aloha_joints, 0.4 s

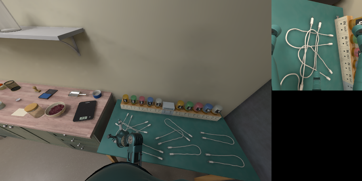R joints 27 -11 126 42 -102 36, 433 -52 126, 76 -6 -65, 26 -89 38, 148, tips 0 -84 153, 73 42 153, -73 42 153. Torso joints 750. Base. Head -23 43. Camera 106 -32 831, 68 -28 -68, -39 -92 0
[0.478, -0.190, 2.203, 0.738, -1.777, 0.628, 1.00, 0.000, -0.084, 0.153, 0.073, 0.042, 0.153, -0.073, 0.042, 0.153, 0.750, 0.000, 0.000, 0.000, -0.398, 0.748]

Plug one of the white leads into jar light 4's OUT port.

[0.477, -0.188, 2.213, 0.740, -1.786, 0.637, 1.00, 0.000, -0.084, 0.153, 0.073, 0.042, 0.153, -0.073, 0.042, 0.153, 0.719, 0.000, 0.000, 0.000, -0.398, 0.748]
